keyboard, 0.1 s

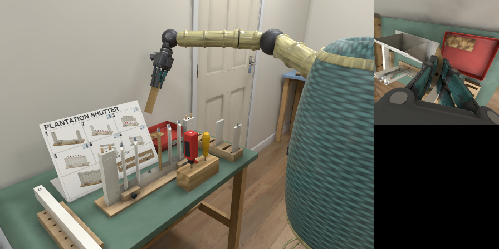R -150 306 1245, -30 91 -30, 68 42 60, 11. Base. Camera 623, 0 39 92, 100 0 0

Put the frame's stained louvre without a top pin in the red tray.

> d1 f24 q1 j1 x11
